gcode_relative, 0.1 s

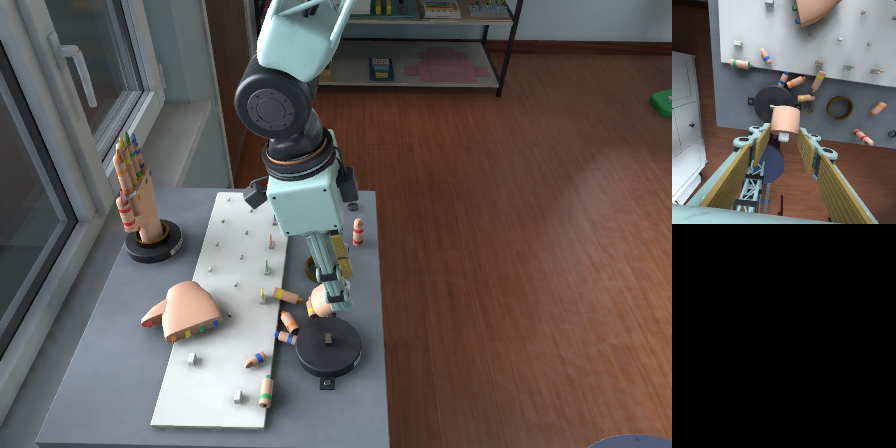R 743 -150 919, -22 -2 -98, 0 -100 2, 54. Base. Camera 741 404 1544, 1 -74 -67, -100 -2 1

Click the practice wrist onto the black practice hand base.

G91 G1 X4.2 Y3.5 Z0.4 A-0.3 B4.5 C0.4 S43.9
